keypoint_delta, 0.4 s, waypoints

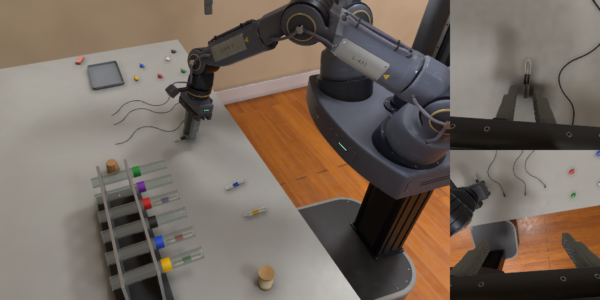R -61 370 1035, 0 100 0, -30 0 95, 110. L -100 678 840, -22 97 -14, -53 1 85, 24. Camera 696, 0 66 75, 100 -1 0

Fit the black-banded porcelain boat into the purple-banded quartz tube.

R500500500500500500500500500 L499502500509500486492501514
